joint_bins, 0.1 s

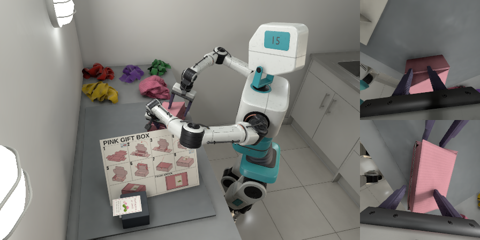R joints 102 15 -95 92 90 -85 -12, 490 -13 995, 22 0 -98, 98 0 22, 92. L joints 108 44 -114 89 127 -62 122, 514 147 975, 1 -47 -88, 100 0 1, 49. Torso joints 366. Base. Camera 96 1170 1932, 24 -74 -63, -94 -35 6

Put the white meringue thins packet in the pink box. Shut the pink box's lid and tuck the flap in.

128 128 126 129 128 130 129 183 128 128 128 128 128 128 128 98 128 128 128 128
